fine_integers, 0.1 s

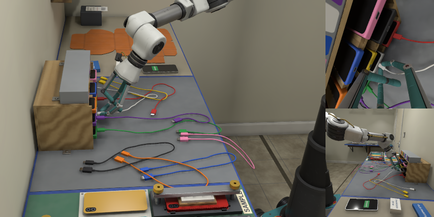R 719 -361 893, 52 -18 -84, -75 37 -54, 39, tips 0 53 155, 12 6 198, -9 8 199. Base. Camera 1139 751 1596, -44 -74 -50, -87 48 5
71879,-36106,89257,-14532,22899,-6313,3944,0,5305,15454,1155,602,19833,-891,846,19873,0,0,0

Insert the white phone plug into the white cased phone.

72485,-36333,89252,-14497,22849,-6364,2429,0,5349,15447,-475,14,19268,438,87,19374,1,5,0
